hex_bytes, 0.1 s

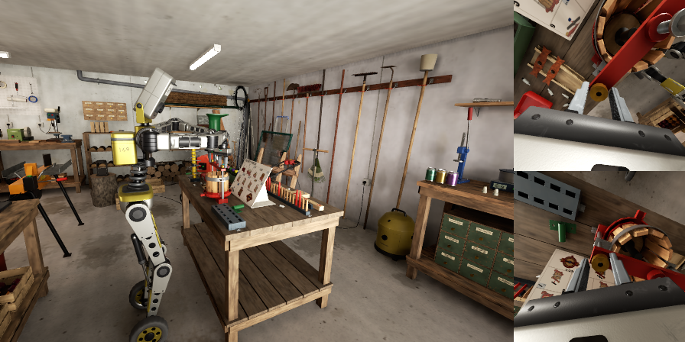R -223 317 1592, 0 100 0, -87 0 50, 38. L -333 319 1801, 0 100 0, -58 0 -82, 38. Base. Camera 1346, 1 21 98, 100 -3 0

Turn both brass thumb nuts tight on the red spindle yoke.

800800800800800807FFF80080080080180180CFFF800800800
